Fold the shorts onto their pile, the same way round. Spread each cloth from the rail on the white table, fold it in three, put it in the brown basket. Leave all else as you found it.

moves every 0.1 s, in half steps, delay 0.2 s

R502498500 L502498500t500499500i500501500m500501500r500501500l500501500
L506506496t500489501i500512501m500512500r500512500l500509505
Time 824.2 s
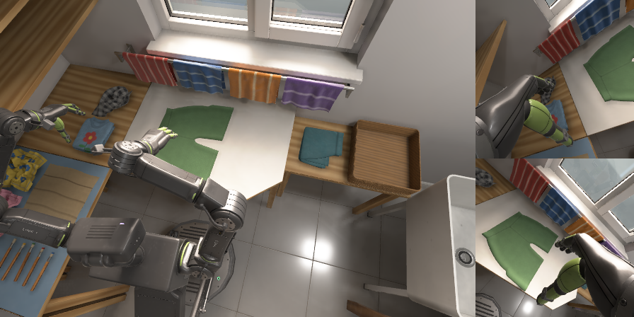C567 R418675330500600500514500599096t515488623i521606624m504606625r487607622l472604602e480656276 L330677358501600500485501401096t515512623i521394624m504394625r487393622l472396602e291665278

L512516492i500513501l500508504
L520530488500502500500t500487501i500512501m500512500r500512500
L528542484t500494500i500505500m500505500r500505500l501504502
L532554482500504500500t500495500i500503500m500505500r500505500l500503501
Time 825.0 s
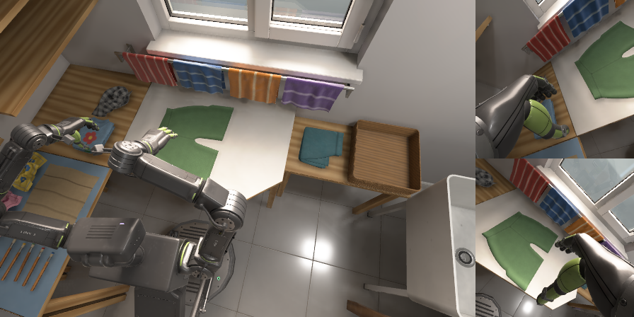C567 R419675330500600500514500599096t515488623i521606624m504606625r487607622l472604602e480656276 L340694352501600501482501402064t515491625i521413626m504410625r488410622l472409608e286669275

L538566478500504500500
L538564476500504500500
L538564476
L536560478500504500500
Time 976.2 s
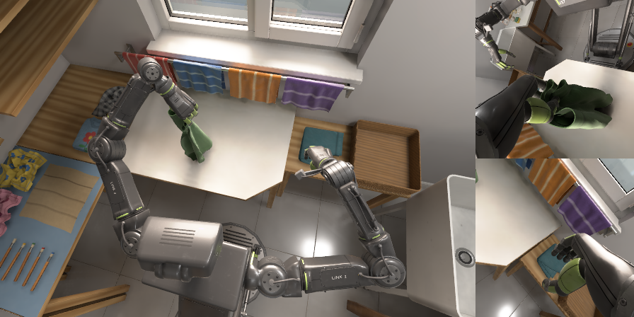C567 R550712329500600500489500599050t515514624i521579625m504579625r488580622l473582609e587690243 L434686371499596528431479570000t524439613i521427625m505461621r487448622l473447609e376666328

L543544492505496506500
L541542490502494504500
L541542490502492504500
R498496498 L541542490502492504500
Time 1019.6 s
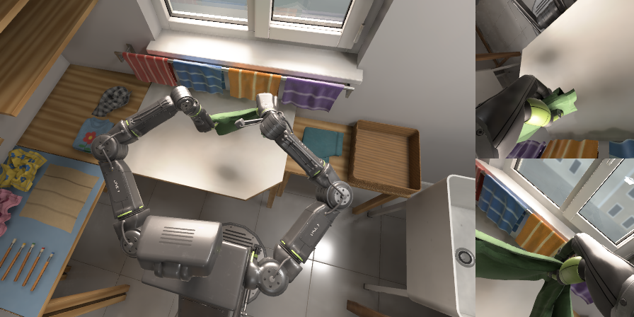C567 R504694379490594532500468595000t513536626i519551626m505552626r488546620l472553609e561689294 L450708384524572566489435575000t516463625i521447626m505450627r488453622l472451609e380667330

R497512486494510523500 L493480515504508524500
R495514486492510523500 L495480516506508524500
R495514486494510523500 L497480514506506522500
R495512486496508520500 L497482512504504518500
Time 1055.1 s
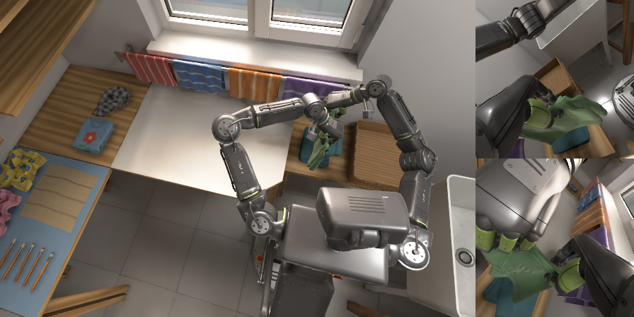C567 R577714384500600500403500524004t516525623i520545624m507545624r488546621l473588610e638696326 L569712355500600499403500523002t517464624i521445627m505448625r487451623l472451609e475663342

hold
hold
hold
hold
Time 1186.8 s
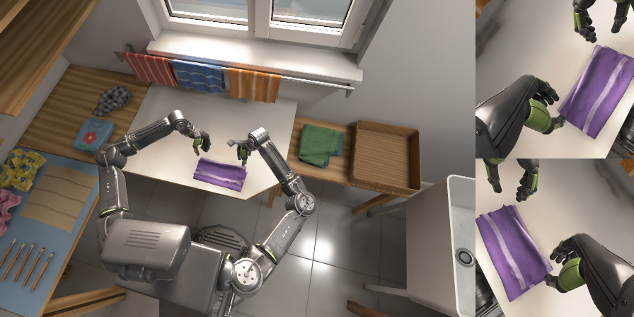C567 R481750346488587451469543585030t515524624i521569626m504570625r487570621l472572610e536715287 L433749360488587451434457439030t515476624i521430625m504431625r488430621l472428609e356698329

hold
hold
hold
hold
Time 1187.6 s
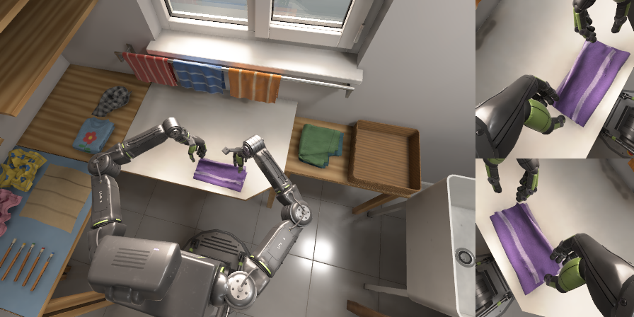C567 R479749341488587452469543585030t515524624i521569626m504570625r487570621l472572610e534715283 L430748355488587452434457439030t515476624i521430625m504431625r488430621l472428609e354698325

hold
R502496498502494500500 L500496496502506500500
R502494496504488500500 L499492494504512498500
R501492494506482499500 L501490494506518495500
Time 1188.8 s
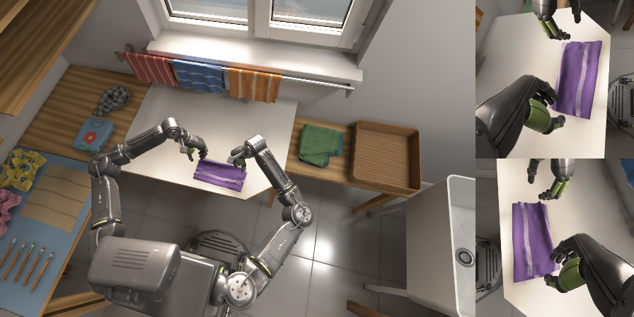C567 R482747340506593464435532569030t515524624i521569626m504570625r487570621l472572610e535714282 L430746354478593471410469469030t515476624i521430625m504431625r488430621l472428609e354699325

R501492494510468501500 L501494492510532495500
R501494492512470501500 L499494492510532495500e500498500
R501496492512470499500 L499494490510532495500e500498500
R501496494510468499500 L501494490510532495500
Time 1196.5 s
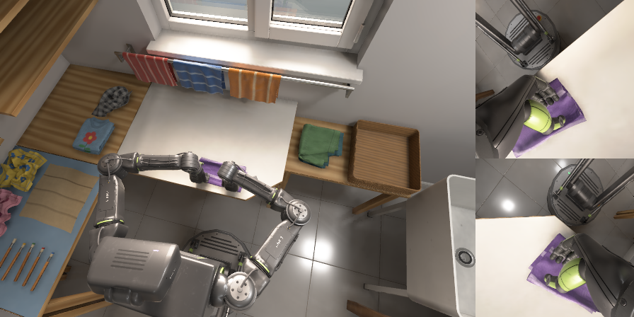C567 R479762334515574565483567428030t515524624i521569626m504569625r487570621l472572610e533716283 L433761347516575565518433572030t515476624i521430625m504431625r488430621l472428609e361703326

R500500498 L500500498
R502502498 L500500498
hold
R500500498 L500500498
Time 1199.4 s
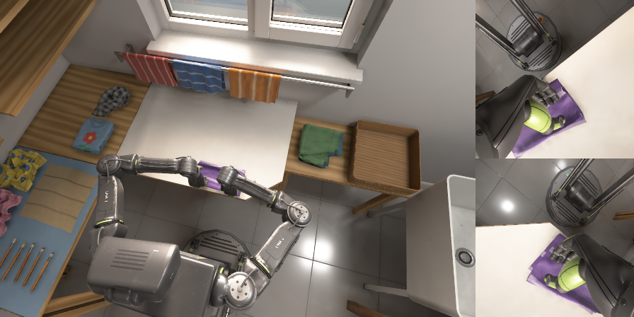C567 R478763329515574565483567428031t515524624i521569626m504570625r487570621l472572610e535717282 L432762341516575565518433572031t515476624i521430625m505430626r488430621l472428609e359704326

R497500492 L499500492
R499500492 L497500492m499497500
R499500494
Rm500502501 Lm499497500
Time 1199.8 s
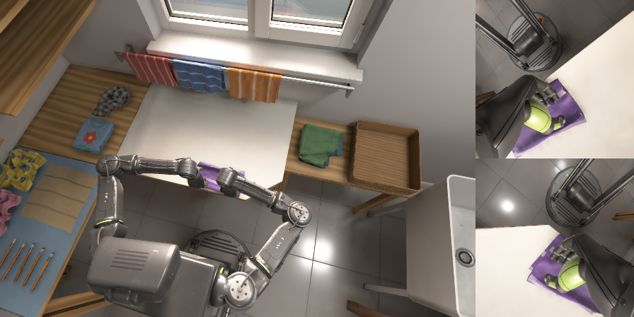C567 R477763328515574565483567428031t515524624i521569626m504570626r487570621l472572610e535717282 L431762340516575565518433572031t515476624i521430625m505430626r488430621l472428609e359704326

hold
Rm500502500
Lm500498501
R497500494 L499498490
R497500488 L496500482
R497498484 L496500480
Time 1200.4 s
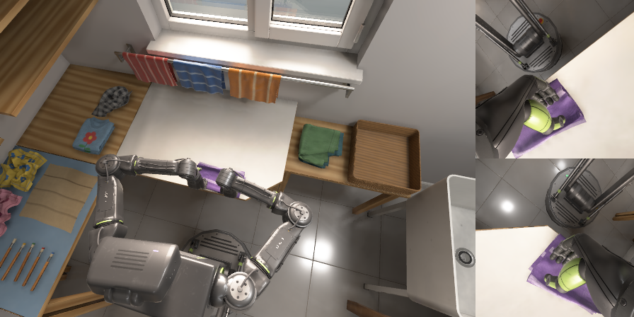C567 R477763327515574565483567428030t515524624i521569626m504569625r487570621l472572610e535717282 L431762340516575565518433572031t515476624i521430625m504430625r488430621l472428609e358704326

R496500482 L496498482
R497500484 L496498482
R497500484 L496500482m500498500
R497500484 L494500480
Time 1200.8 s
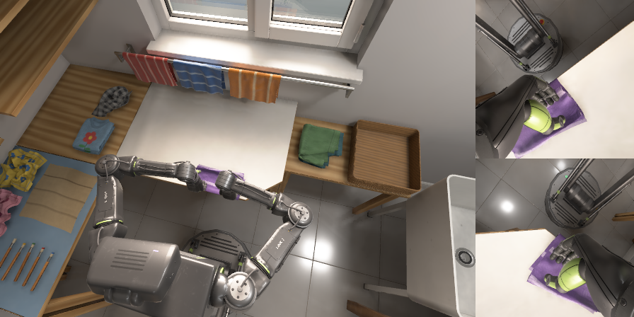C567 R476763324515574566483567428030t515524624i521569626m504569625r487570621l472572610e535717281 L430762336516575565518433572030t515476624i521430625m504430626r488430621l472428609e358704326

R497500484 L494500480
R497500486 L496500482
R497500486 L496500482
R499500490
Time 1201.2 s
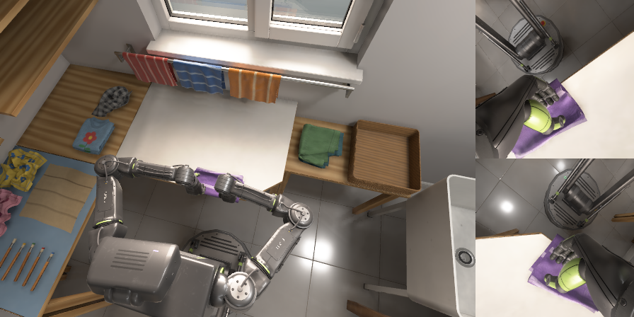C567 R476763321515574566483567428030t515524624i521569626m504569625r487570621l472572610e536718281 L429762332516575565518433572030t515476624i521430625m504431625r488430621l472428609e357704325

hold
Rm501503501
hold
R500498498 L500496498
R500492496502500498500 L500490496504500498500
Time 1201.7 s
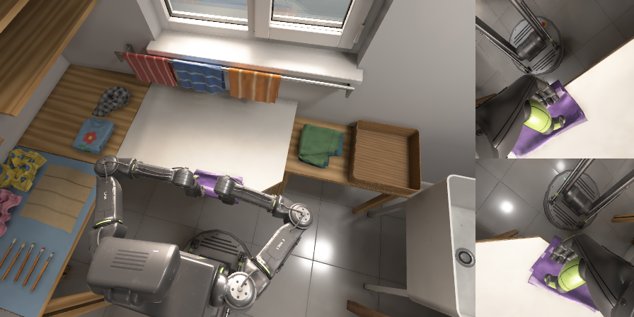C567 R475763320515574566483567428030t515524624i521569626m504569625r487570621l472572610e536718280 L429762330516575565518433572030t515476624i521430625m504431625r488430621l472428609e357704325

R497486494m500503501 L500484496506498497500
R495484488506500497500 L497482490506498497500m500501500
R492486483508500497500m499499500 L497486484508500497500
R491492473508500497500m499498499 L494492474510500497500m500502500
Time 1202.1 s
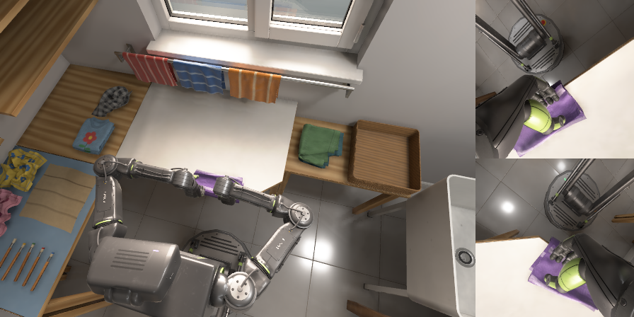C567 R475761318516573567483569429031t515524624i521569626m505572626r487570621l472572610e536717281 L429759329516572567517431570031t515476624i521430625m504429626r488430621l472428609e356703325

R490496463510500497500 L491496465510500497500
R492500459510500497500 L490500459510500497500
R492502459510500499500m500499500 L490502457510500497500
R491504465510500499500 L490504463508500499500
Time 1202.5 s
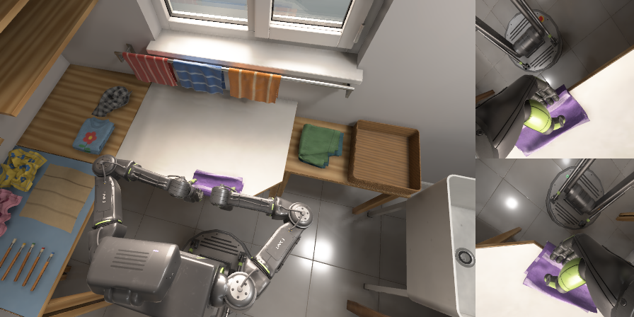C567 R473760311518567572485574434030t515524624i521569626m504570625r487570621l472572610e536718281 L427759323518567572515425565030t515476624i521430625m504431626r488430621l472428609e356704325

R491510471508500497500e498500504 L493510469508500499500
R493522472508500497500e495490507 L495522472508500497500
R496532476508500497500 L494532476508500497500
R497536484508500497500 L497534484508500499500
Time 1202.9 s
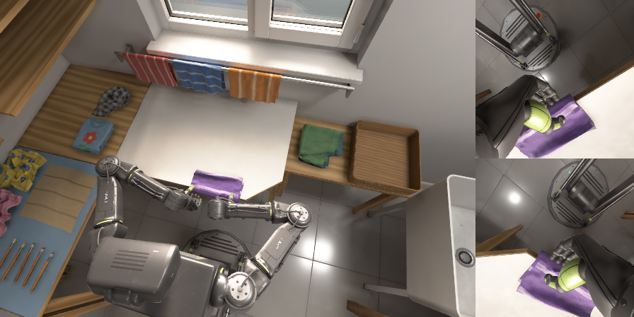C567 R471762305519562576486579440030t515524624i521569626m504569625r487570621l472572610e535718281 L425761316519562577514421560030t515476624i521430625m504431626r488430621l472428609e358707325

R499536492506500499500 L499534492506500499500
R500532498506500499500 L500532498506500497500
R502528502 L500528500
R500524502502500500500 L500522502504500500500
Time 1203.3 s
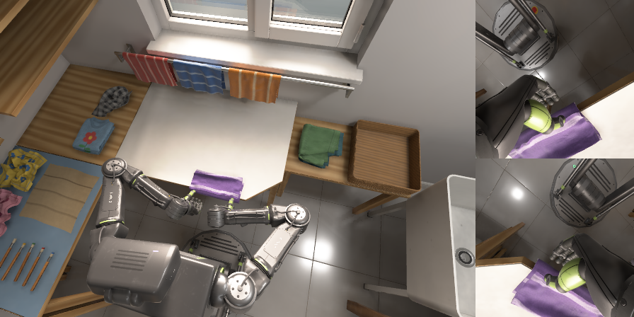C567 R471770303519557580487582444030t515524624i521569626m504569625r487570621l472572610e534722280 L425769315519557580513418555030t515476624i521430625m504431626r488430621l472428609e359712325

R500516504502500500500 L500516504
hold
R500500498
L500498498
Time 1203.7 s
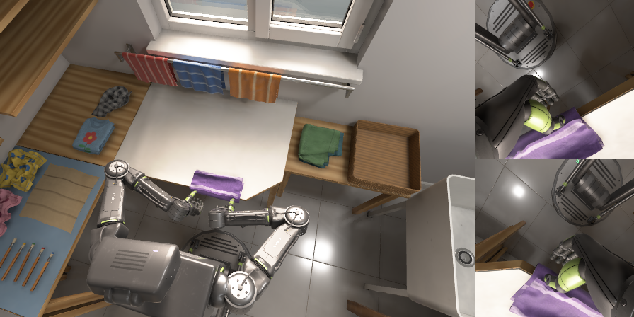C567 R471774304520556580487583445030t515524624i521569626m504569625r487570621l472572610e534724279 L425773315519556581513417554030t515476624i521430625m504431626r488430621l472428609e359715324

hold
Rt500495500i500506500m500506500r500506500l500506500 L500496498t500506500i500494501m500494500r500494500l500493500
R500490498502500500500t500483500i500518500m500518500r500518500l500517500 L500490498t500518500i500482501m500482500r500482500l500482500
R500484496t500481500i500519500m500519500r500519500l500518499 L500484496t500519500i500481500m500481500r500481500l500481499
R500486496 L500488496
L500494498
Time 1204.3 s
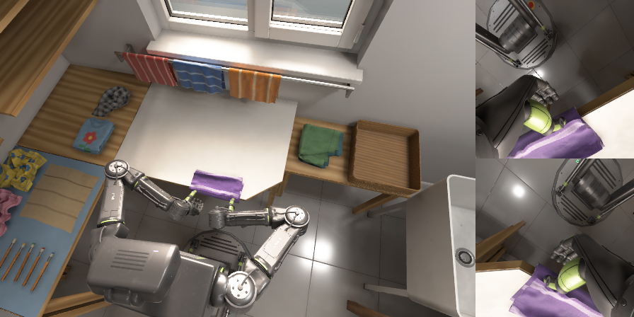C567 R471773304519556581487583446051t515514625i521580626m504581626r487581622l472584610e534724279 L425772315519556581513417554052t515486625i521419626m504419626r488419622l472415610e359714324

R500498500
Ll500501501
hold
Ll500501500
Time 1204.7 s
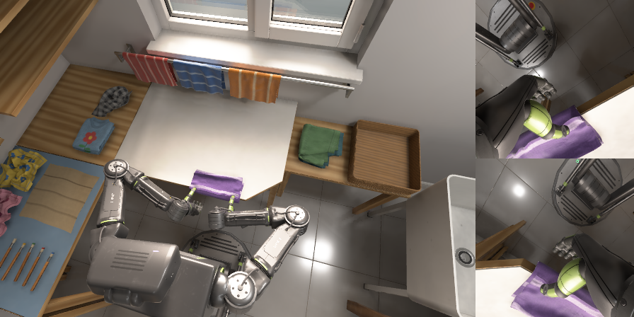C567 R471772304520556581487583446070t515504624i521589626m504589625r487590622l472591609e534723279 L425771315519556581513417554070t515496624i521410625m504411626r488410621l472408608e359714325

R500502502502500500500 L500502502l500499500
R501504506504500500500 L501504506502500498500l500499500
R503504508504500498500 L503504508504500498500
R503500510504500498500 L503502512506500499500
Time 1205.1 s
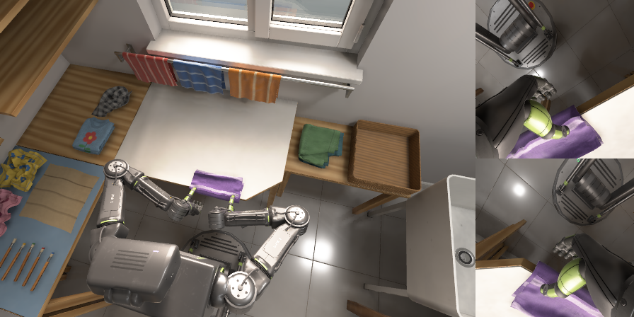C567 R471773305520555581487584447070t515504624i521589626m504589625r487590622l472591609e534724279 L425771316520555581513417554070t515496624i521410625m504411626r488410621l472408608e359714324

R503498514506500499500 L503500516506500499500
R503498516506500499500 L506498518506502497500
R506498518506500499500 L506498520506500497500
R504496518506500499500 L504496520506500499500
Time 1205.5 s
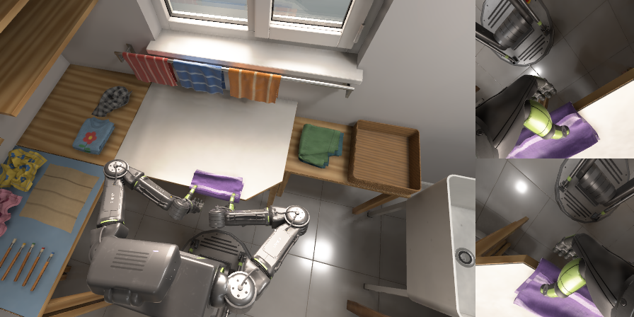C567 R472773308520552583488586450070t515504624i521589626m504589625r487590622l472591609e535723279 L426772319521552583512414550070t515496624i521410625m504411626r488410621l472409608e358714324

R503496514506500497500 L504496520506500499500
R503496512506500497500 L506496518
R503496510 L503496514504500500500
R503496508502500500500 L503496510
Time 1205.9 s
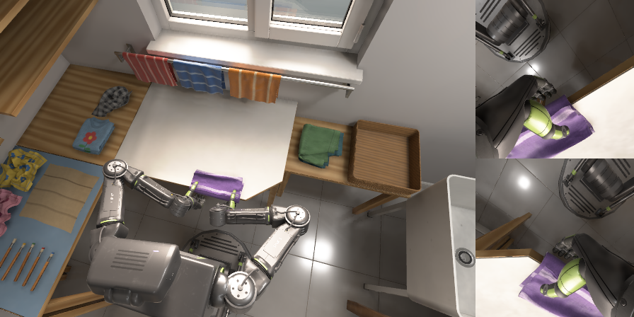C567 R473772312521548585489588454070t515504624i521589626m504589625r487590622l472591609e535723279 L427771324521548585511412547070t515496624i521410625m504411626r488410621l472409608e358713324

hold
L500496500
hold
hold
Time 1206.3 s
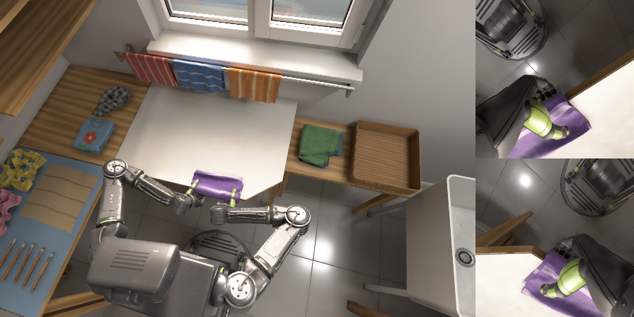C567 R474772313521547586489588454070t515504624i521589626m504589625r487590622l472591609e535722279 L428771326521547586511412546070t515496624i521410625m504411626r488410621l472409608e358713324

R498494496t500506500i500495500m500494500r500494500l500495501 L500494500t500494500i500507500m500506500r500506500l500505501
R497488494t500512500i500489500m500488500r500488500l500488501 L500490500502500498500t500488500i500513500m500512500r500512500l500512501
R497486494t500512500m500488500r500488500l500488500 L500486498t500488500i500512500m500512500r500512500l500511500
R499486494t500511500i500489500m500488500r500488500l500490499 L500486496t500489500i500512500m500512500r500512500l500507499
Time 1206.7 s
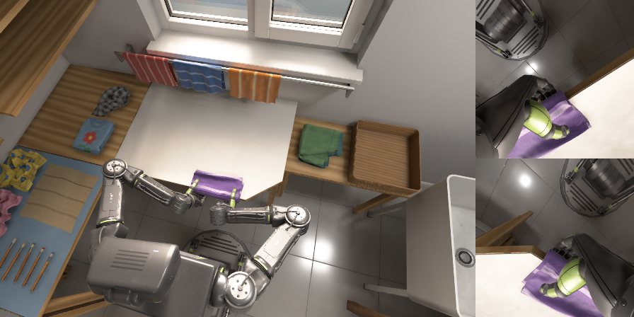C567 R473771312521547586489588454059t515509624i521584626m504584625r487584622l472585610e535722280 L428770326521547586511412545059t515491625i521417625m504416626r488416621l473415610e358712324

R500486496t500510500i500493500m500495500r500495500l500492499 L500486496t500490500i501500500m500500499r500507500l500508499
R500486496t500508500i500494500m500495500r500495500l500495500 L500484498t500499500i500502500m500502499l500505500
R498484496t500503500i500495500m500498499r500496500 L500484498t500494498i500505499m500506498r500504500l500505500
R500484496i500497499m500497499r500494500l500496500 L498484496t500496499l500502500
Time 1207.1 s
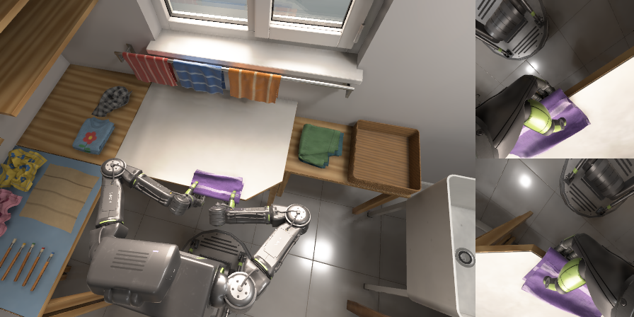C567 R473768312521547586489588454037t515522625i521573626m504576626r487574622l472573609e535721280 L428767325521547586511412546043t515479625i521422625m504419626r488427621l473426609e358711325

R500486496t501509498i500493499m500496499r500494500l500495500 L498486496t500494499i500506500m500507500l500502500
R500486496t501519495i499489497m500493498 L500486498t500494500i500505500m500505500r500502500l500502500
R498488496t502524492i499487497m501492498r500497500 L500488498t501493499i500506500m500505500r500503500l500503500
R500486496t499493502i500504501m500499501r500503500l500504500 L500486498t501492499i500507499m500506499r500504500l500504500
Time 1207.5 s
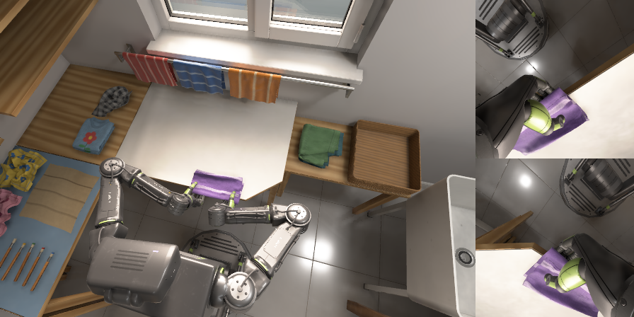C567 R473765311521547586489588454022t516531623i521566625m504570625r487567622l472568609e535720281 L427765324521547586511412546031t515474623i521429625m504426625r488430621l473428609e358709325

R500486498t499485504 L500486498t501492498i500508499m500507499r500504500l500504500
R500488500 L500488500t499507502i500499501m500501501r500498500l500498500
R500486502m500501500 L500486502i500496501r500496500l500496500
R501486506 L501486506
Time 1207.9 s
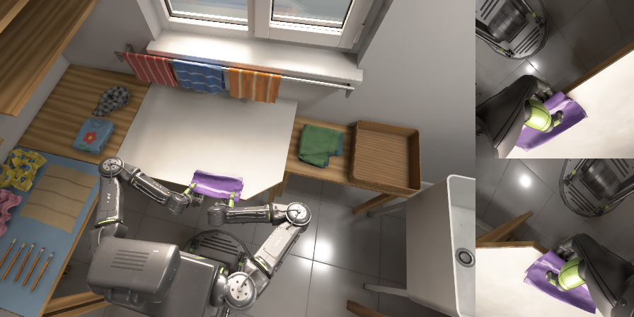C567 R473763311521547586489588454025t515528624i521568625m504569625r487569622l472571609e535719281 L427762324521547586510411545016t516466622i521436624m504433624r488434621l473432609e358708325

R503490510 L503490510i500498500m500499500
R503494512 L505494512t500501500
R503494508 L503496508
hold
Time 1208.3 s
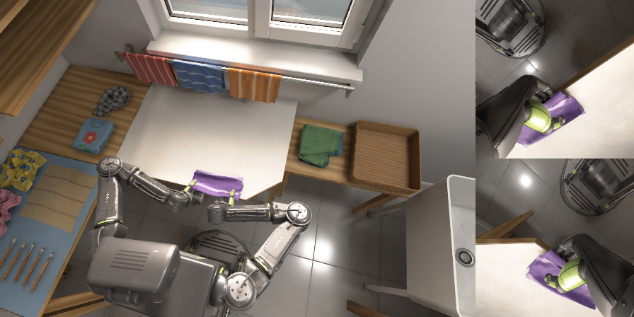C567 R473761313521547586489588454030t515525624i521569626m504569625r487570622l472572609e535717281 L428760327521547586510411545030t515476625i521431626m504431626r488430622l473428609e357706325

hold
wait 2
R500502496500500502500t500505500i500494500m500495500r500495500l500495500 L500500496t500494500i500506500m500505500r500505500l500505500
R499504494 L499502494500500502500
R497504494t500505500i500494500m500495500r500495500l501495500 L499502494t500494500i500506500m500506500r500505500l500505500
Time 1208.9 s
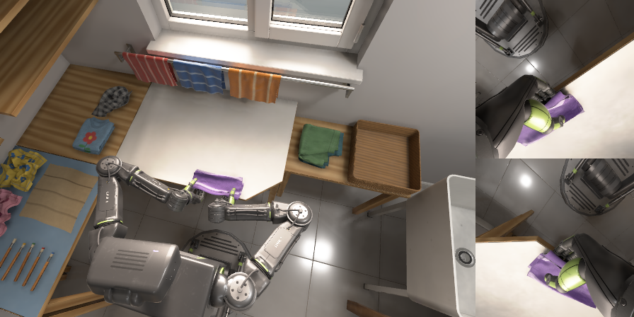C567 R474761313521547586489588454029t515525624i521569626m504569625r487569622l472572609e536717281 L428760327521546586510411545030t515476625i521431626m504431625r488430622l473428609e357706325

R497502494t500504500i500494500m500495500r500495500l501495500 L497502494t500495500i500506500m500506500r500505500l500505500
R497502492t500504500i500494500m500495500r500495500l500495500 L497502492t500495500i500506500m500506500r500505500l500505500
R497502492t500504500i500494500m500495500r500495500l500495500 L497502492t500495500i500506500m500506500r500505500l500505500
R499504492t500504500i500493500m500495500r500495500l500495500 L499502492t500495500i500506500m500506500r500505500l500505500
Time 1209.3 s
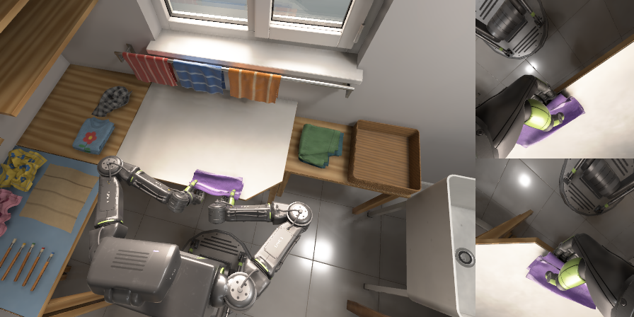C567 R473762313521547586488588455016t515531624i521561626m504562625r487563622l473565609e535718281 L428761326521547586511412545014t515468625i521439626m504439626r488437622l473435609e358707325

R499504492t500504500i500494500m500495500r500495500l500495500 L499504494t500495500i500506500m500506500r500505500l500505500
R499502492t500504500i500493499m500495500r500495500l500495500 L497504494t500495500i500507500m500506500r500505500l500506500
R497500494t500504500i500493499m500495500r500494500l500495500 L497502492t500495500i500507499m500506500r500505500l500506500
R497500494t500504500i500494499m500495500r500494500l500495500 Lt500493499i500507498m500507499r500505500l500506500
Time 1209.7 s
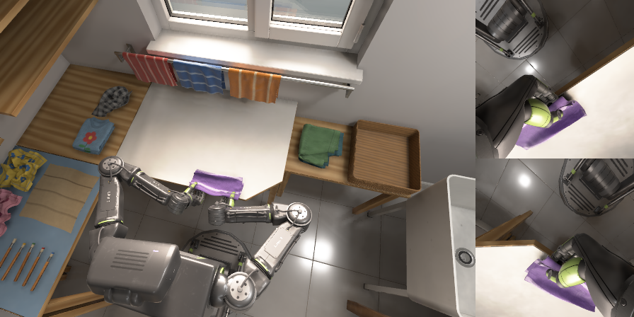C567 R473763311521547586488588454004t515536624i521554626m504556625r487556622l472559609e535718281 L428762325521547586511412545002t515463625i521446626m504446626r488443622l473441609e358708325

R499500494t500505500m500495500r500494500l500495500 L499498494t500493499i500504499m501503498r500507500l500507500
Rt500507499m500494499r500495500l500495500 Lt501484495i499509497m501506497r500506500
R500498496t500509497i499495498m500498498l500496500 L500498496t502475490i498514494m501509495
Rt502519493i499489496m501495497 Lt503469486i498518492m501511494
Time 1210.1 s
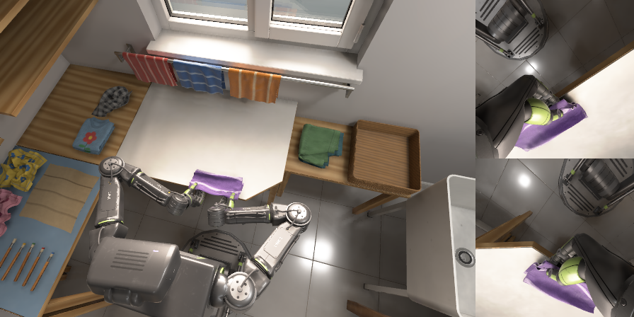C567 R473763310521547586488588454000t515536626i521550626m504551626r487549622l472552609e535719281 L427762324521547586511412545001t515463626i522447626m504447627r487450622l472449610e358708325

Rt503528488i498484493m501493496
Rt504531487i498484493m501492497
hold
hold
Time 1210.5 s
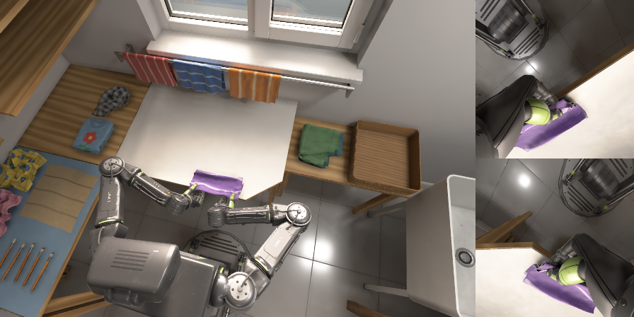C567 R473763310521547586488588454000t515537625i522549625m504549625r487547622l472549609e535719281 L427762324521547586511412545000t513461625i518447626m503447627r487453622l472451610e358708325

Rm500493496
R500494498 L500496498
R500488500 L498488496
R500480502t505530487 L498480496
R502474504 L498474496498500500500
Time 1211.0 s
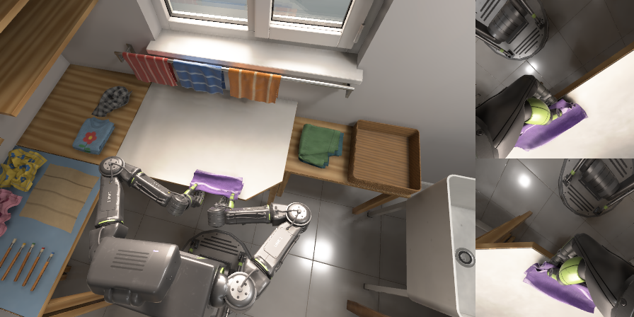C567 R473763310521547586488588454000t513537625i520550626m504549625r487547622l472549609e535719281 L427762324521547586511412545000t513461625i517447626m504447627r487453622l472451610e358708325

R502468504 L498468498
R503460508 L500462500
R503458510 L500462500
R503460510 L500460500e498466502
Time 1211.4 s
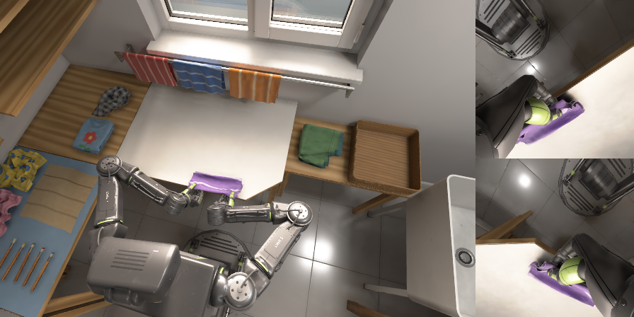C567 R473757311521547586488588454000t513537625i520551626m503549625r487547622l472549609e535714282 L427756323521548585511412546000t513461625i517447626m504447627r487453622l472451610e358703326

R503460510 L500460504e498470500
R503458512e500484504 L503460508e496474498
R503460514e506458503 L503462512
R505462514e508442501 L503462514
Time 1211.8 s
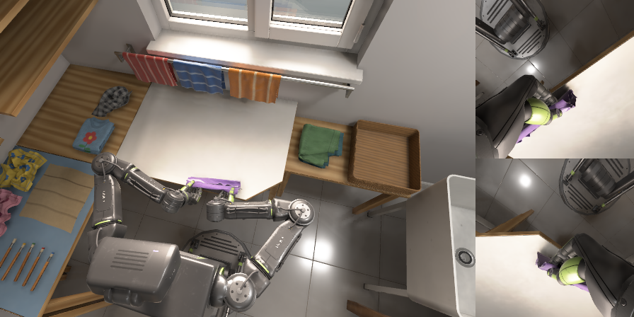C567 R474748314521547586489588454000t513537625i520551626m503549625r487547622l472549609e536709283 L427747324521548585511412546000t513461625i517447626m504447627r487453622l472451610e357697326

R505460516 L503460516502500500500
R503464514 L504464518
R503462516 L504462520
R503464516 L504464522
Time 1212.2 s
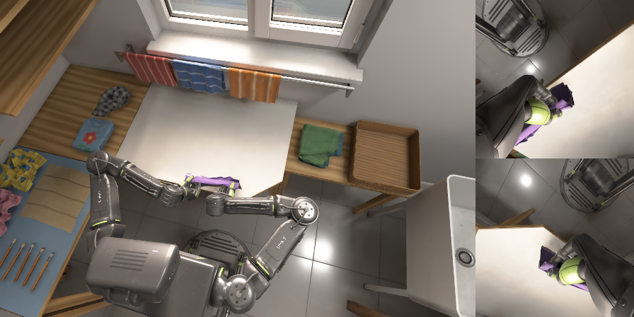C567 R475740317521547586489588454000t513537625i520551626m503549625r487547622l472549609e537700283 L428739327521547585511412546000t513461625i517447626m504447627r487453622l472451610e356692325

R503470512 L504470520
R503476510 L503478514
R503484506 L503484508
hold
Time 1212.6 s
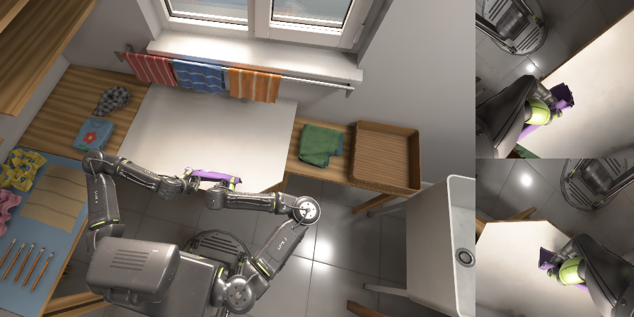C567 R476733321521547586489588454000t513537625i520551626m503549625r487547622l472549609e537696283 L429732332521547585511412546000t513461625i517447626m504447627r487453622l472451609e355688325

R500496498 L500498500
hold
hold
hold
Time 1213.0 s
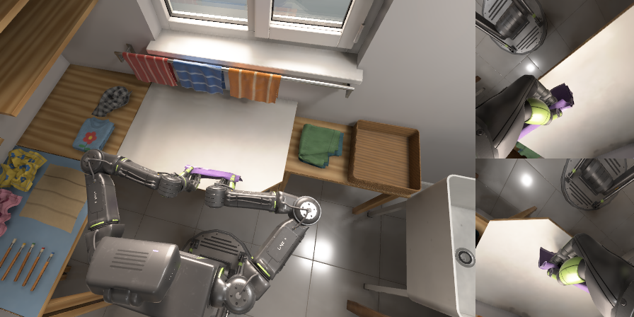C567 R476732321521547586489588454000t513537625i520551626m503549625r487547622l472549609e537696283 L429731333521547585511412546000t513461625i517447626m504447627r487453622l472451609e355688324

hold
hold
hold
hold
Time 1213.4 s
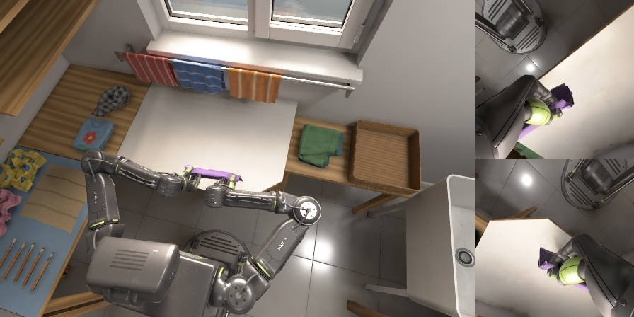C567 R476732322521547586489588454000t513537625i520551626m503549625r487547622l472549609e537696283 L429731333521547586511412546000t513461625i517447626m504447627r487453622l472451610e355688324

hold
hold
hold
hold
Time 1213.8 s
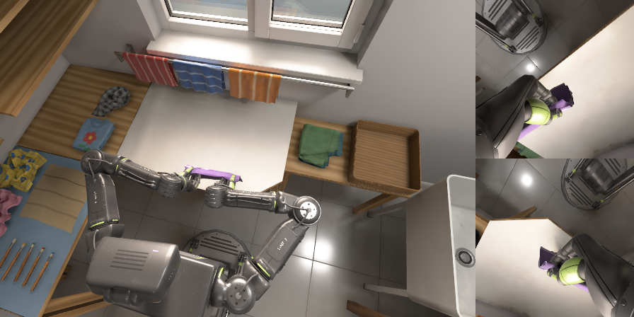C567 R476732321521547586489588454000t513537625i520551626m503549625r487547622l472549609e537696283 L429731333521547586511412546000t513461625i517447626m504447627r487453622l472451610e355688324

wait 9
R500498500 L500498500
R503498508 L503498508
R506500518 L504498518
R507500529 L507498528
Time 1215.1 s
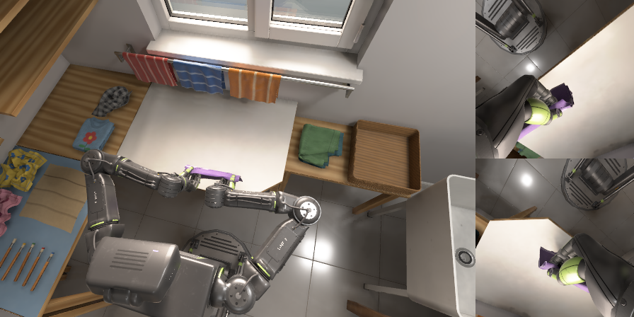C567 R476732322521547586489588454000t513537625i520551626m503549625r487547622l472549609e537696283 L429731334521547586511412546000t513461625i517447626m504447627r487453622l472451609e355688324

R508498537 L509498535
R510500541 L512500541
R510500543 L510500541
R510502541 L510500539502500500500
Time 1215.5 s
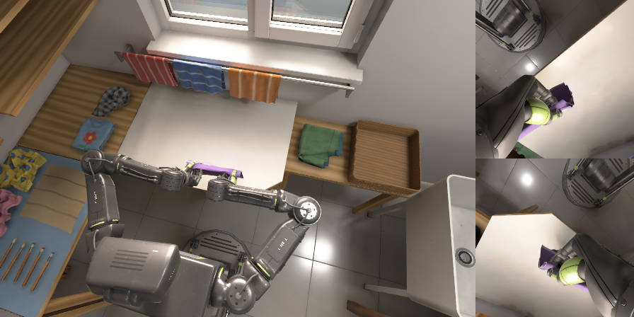C567 R478732329521547586489588454000t513537625i520551626m503549625r487547622l472549609e537696283 L431731341521547585511412546000t513461625i517447626m504447627r487453622l472451609e355689325

R507502535 L509502535
R507504531 L509506533
R507510531500498500500 L509510529500500500500
R509524529498498500500 L507522528498500500500
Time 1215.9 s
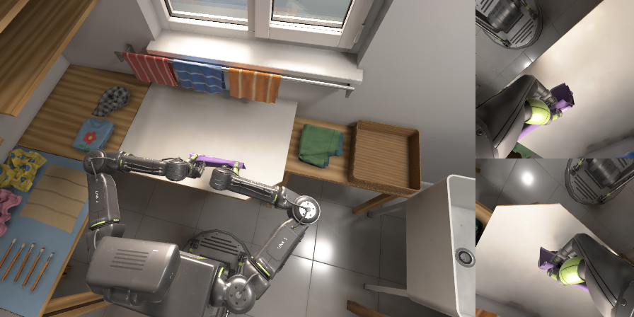C567 R480733338521547586489588454000t513537625i520551626m503549625r487547622l472549609e536697284 L433732350521547586511412546000t513461625i517447626m504447627r487453622l472451609e357690325

R508534525498500500500 L506534526496500500500
R506538520496500500500 L506540520496500500500
R501538512496500500500 L503538510496500502500
R500536502496500500500 L500534502494500503500
